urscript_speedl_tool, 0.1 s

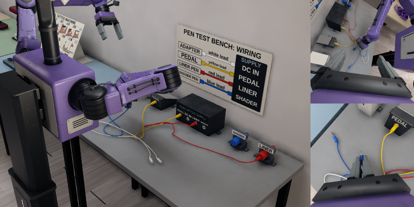R -133 933 1641, -2 85 52, 100 0 4, 10. L -204 616 1746, 36 74 -57, -65 -24 -72, 94. Base. Camera 1023, 0 49 87, 100 0 0

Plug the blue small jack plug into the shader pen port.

speedl(in_tool([-0.124, 0.231, -0.075, -0.24, 0.03, 0.41]), a=5) # right
rq_move(254) # right
speedl(in_tool([0.000, 0.000, 0.000, 0.00, 0.00, 0.00]), a=5) # left
rq_move(0) # left
set_base([0.000, 0.000, 0.00])
